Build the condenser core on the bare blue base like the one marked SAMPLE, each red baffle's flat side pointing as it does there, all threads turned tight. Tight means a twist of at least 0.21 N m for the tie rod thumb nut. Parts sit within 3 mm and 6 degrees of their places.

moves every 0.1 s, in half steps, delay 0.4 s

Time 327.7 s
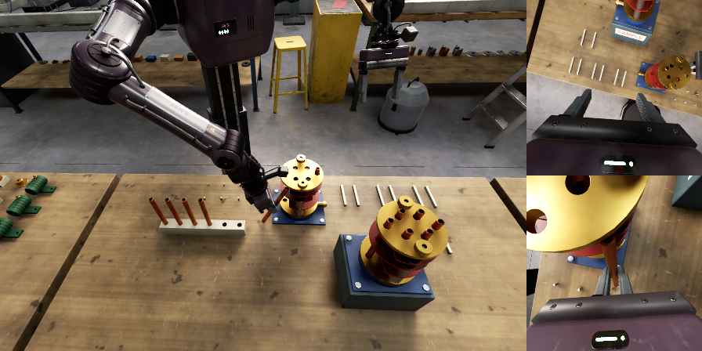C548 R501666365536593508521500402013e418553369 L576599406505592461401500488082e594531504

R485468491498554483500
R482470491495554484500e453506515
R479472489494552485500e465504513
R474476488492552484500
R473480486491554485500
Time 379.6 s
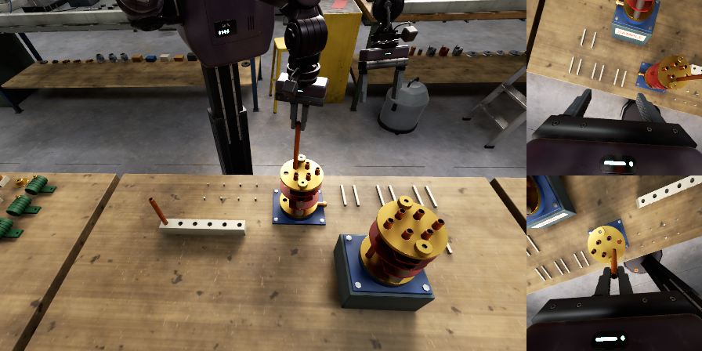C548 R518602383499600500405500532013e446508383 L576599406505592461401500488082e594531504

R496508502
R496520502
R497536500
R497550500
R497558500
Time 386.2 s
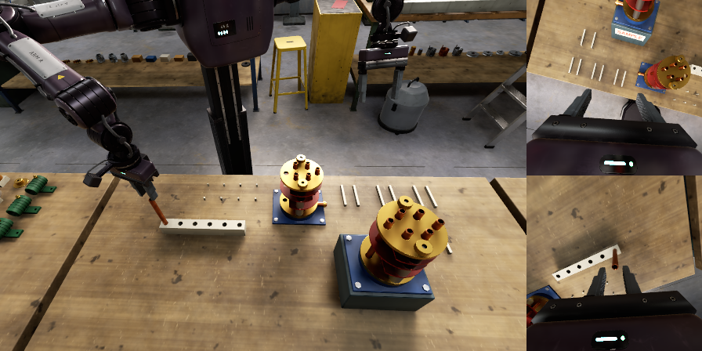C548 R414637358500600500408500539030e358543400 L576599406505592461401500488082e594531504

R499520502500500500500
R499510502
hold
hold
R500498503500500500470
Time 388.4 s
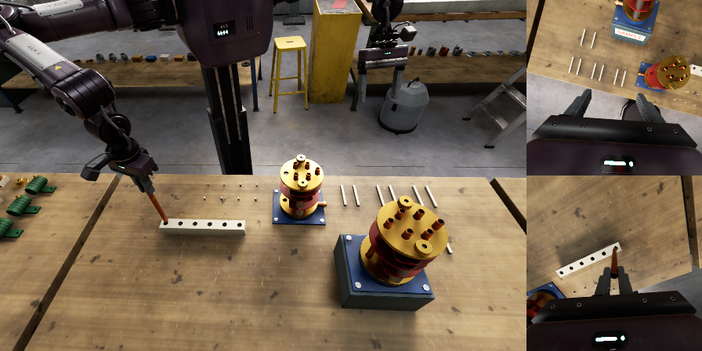C548 R416630359500600500408500538013e358543400 L575599406505592461401500488082e594531504

R600458524500482500500e581436444
R597458524500482500500e588428454
R596460523501482498500e589440463
R597458522501482498500e592450470
R600458521501482498500e597446479
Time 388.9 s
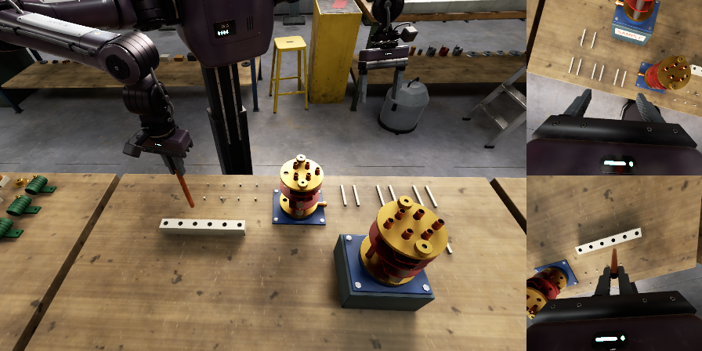C548 R441618364500600500403500523013e371534387 L576599406505592461401500488082e594531504

R597460522498482499500e598450487
R597460522498482499500e597462492
R599460523500482500500e596468496
R597460522501482498500e598460510
R594460522501482498500e594460519
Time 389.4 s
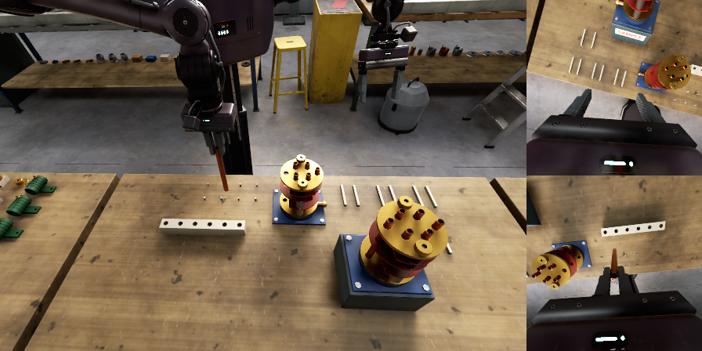C548 R469607369499600501400499506013e396517377 L576599406505592461401500488082e594531504

R591460520498484499500e590472521
R585464520498484499500e585484520
R569480515498486499500e571494517
R550502511501490498500e555506510
R525520507
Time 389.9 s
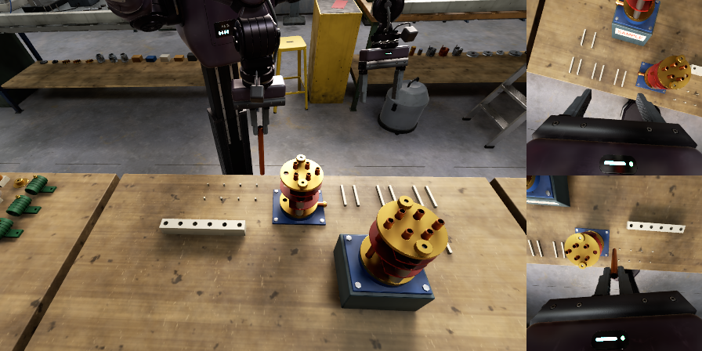C548 R496597375499600501401499489013e422506379 L576599406505592461401500488082e594531504

R506530502
R497522500498500499500
R494510501
R496504502
R498502503
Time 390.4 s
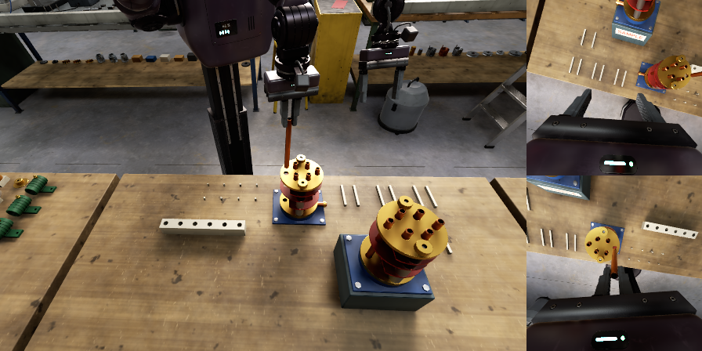C548 R511596378499600501402500480013e439505382 L576599406505592461401500488082e594531504

hold
hold
R494500501
hold
hold
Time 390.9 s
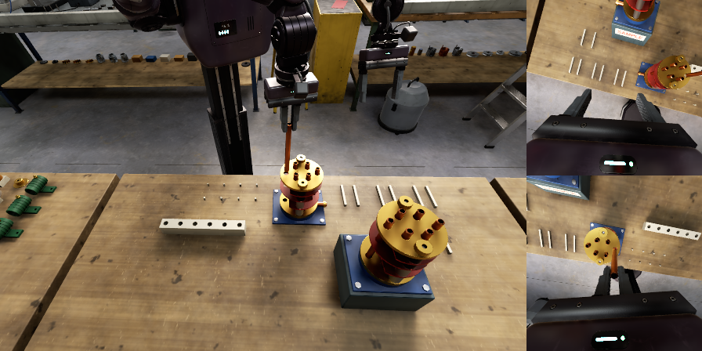C548 R511599378500600500402500480013e439506381 L576599406505592461401500488082e594531504

hold
hold
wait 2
R494498501
hold
hold
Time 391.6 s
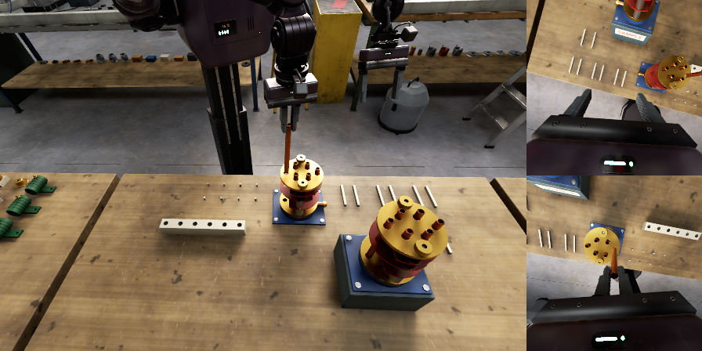C548 R511599378500600500402500480013e439507381 L576599406505592461401500488082e594531504

hold
R494502501
R493508500
R493512500
R494512501
R497512500
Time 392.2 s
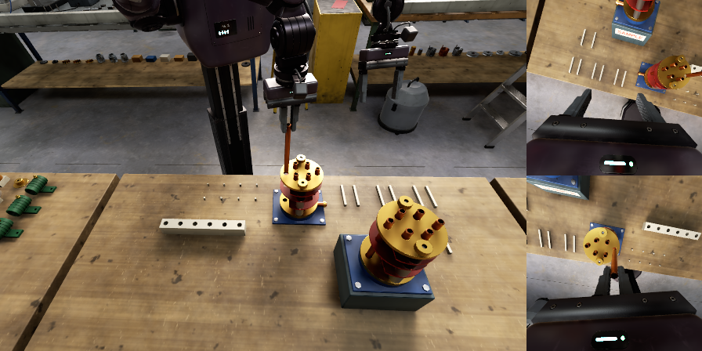C548 R511599378500600500402500480013e439507381 L576599406505592461401500488082e594531504

R496510502
R496504502
R496500502
hold
hold
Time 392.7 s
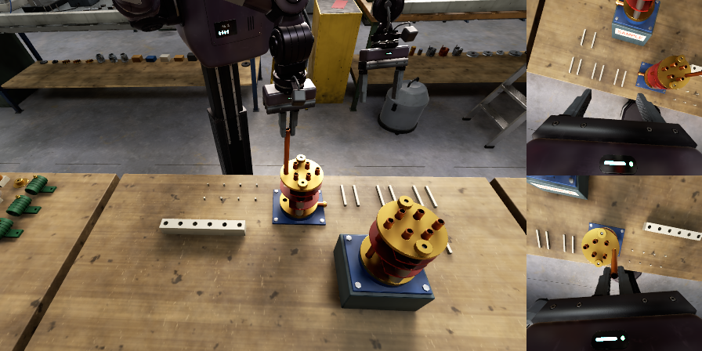C548 R511603378500600500402500480013e439508380 L576599406505592461401500488082e594531504

R496508502
R496518502
R496536502
R497550500
R497558500
R496562502
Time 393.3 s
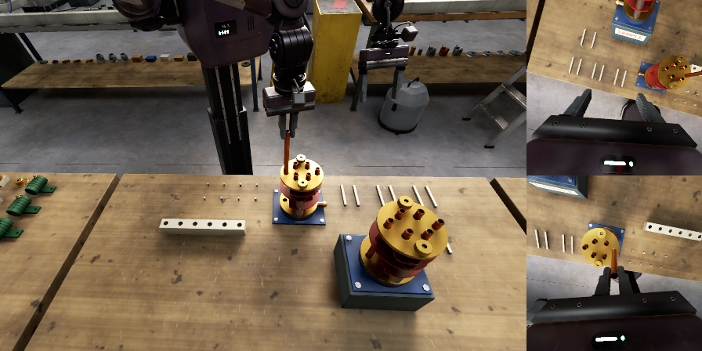C548 R510605378500600500402500480013e439509380 L576599406505592461401500488082e594531504

R496562502e518532493
R496562502e519532495
R496558502e519534495
R496556502e516534495
R497544500
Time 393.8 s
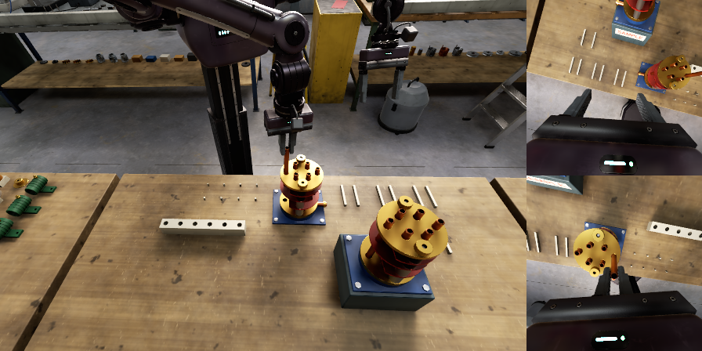C548 R510620378500600500402500480013e442517377 L576599406505592461401500488082e594531504

R496532502
R497520500
R497514500500500500510
R497506500
hold
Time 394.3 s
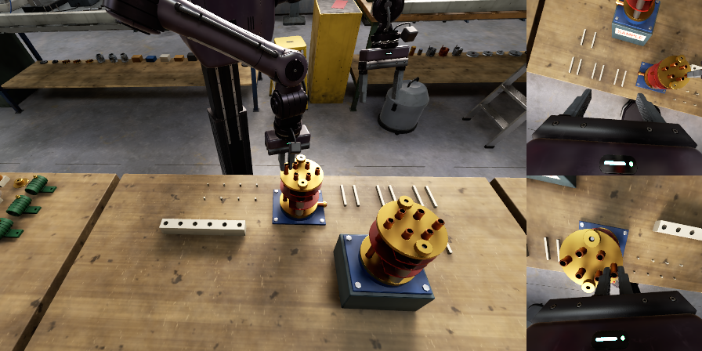C548 R511635378500600500402500480013e446525376 L576599406505592461401500488082e594531504

hold
hold
R496498502
hold
hold
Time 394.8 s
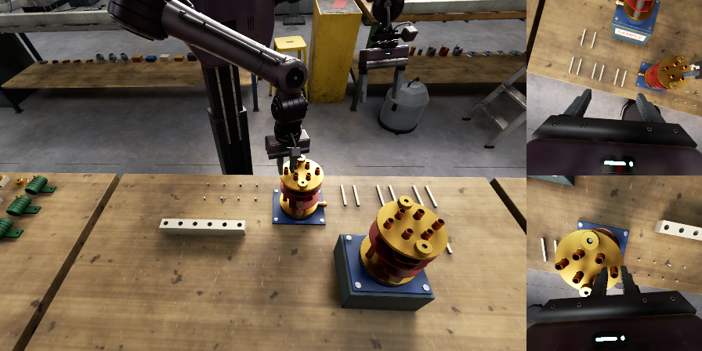C548 R511638378500600500402500480023e447528375 L576599406505592461401500488082e594531504

hold
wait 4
R496488502
R494472501
R487450500501506498500
R477432500501516498540
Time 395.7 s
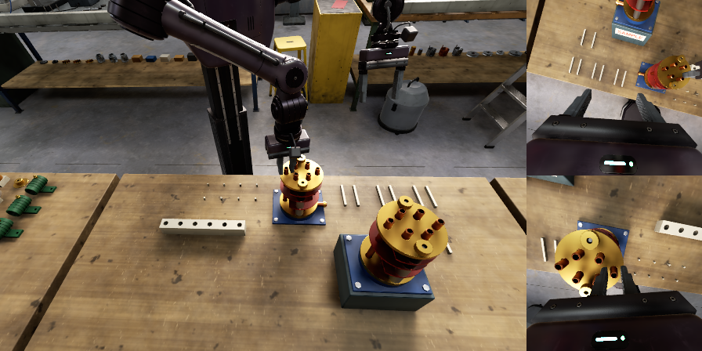C548 R510638378500600500402500480023e447528375 L576599406505592461401500488082e594531504

R456420499500532500540
R435414496500546500540e428456498
R426414494500552500540
R424416494500554500540
R420424496502554501533
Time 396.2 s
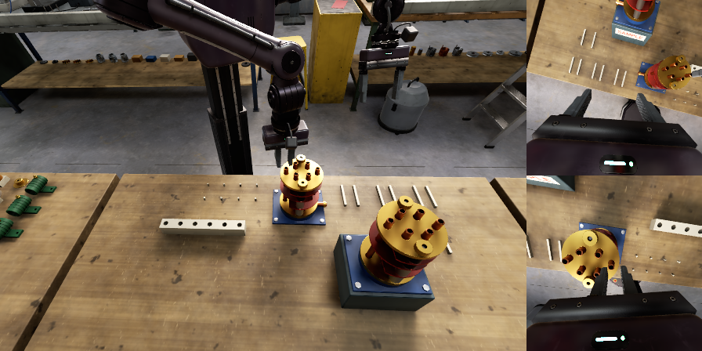C548 R508628377500600501401500486023e442522375 L576599406505592461401500488082e594531504

R411436494500556503500e414470517
R402460493500556503500e410474522
R396482493502556501500e406496521
R402498493500548500500e411514517
R415504492500540500500
